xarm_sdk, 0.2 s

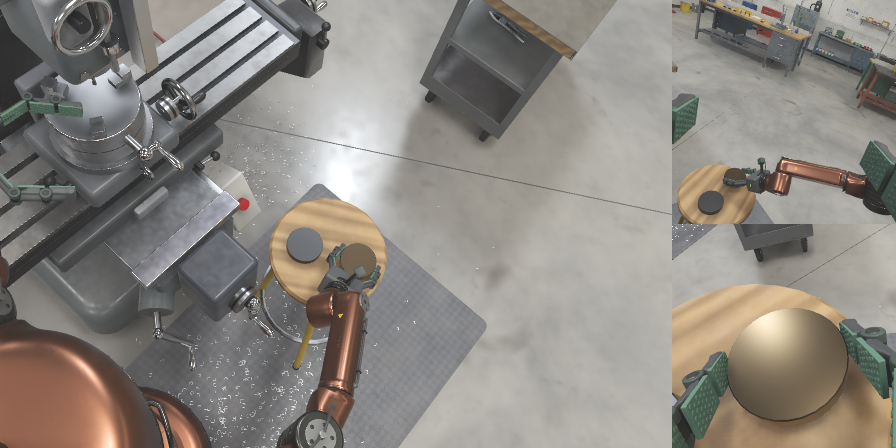R 811 50 715, 75 31 -58, 38 -92 0, 99. L 305 310 1378, 85 -51 -14, -51 -86 6, 138. Camera 235 -219 2225, 35 23 -91, 79 -59 16
right.set_servo_cartesian([810.7, 50.2, 714.6, 179.9, -54.4, 22.5])
right.set_gripper_position(610)
left.set_servo_cartesian([305.3, 309.8, 1378.2, 156.3, -81.2, -7.1])
left.set_gripper_position(850)

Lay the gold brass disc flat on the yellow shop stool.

right.set_servo_cartesian([812.6, 51.3, 703.6, 180.1, -54.9, 22.0])
right.set_gripper_position(546)
left.set_servo_cartesian([303.9, 309.8, 1378.7, 156.0, -81.2, -6.8])
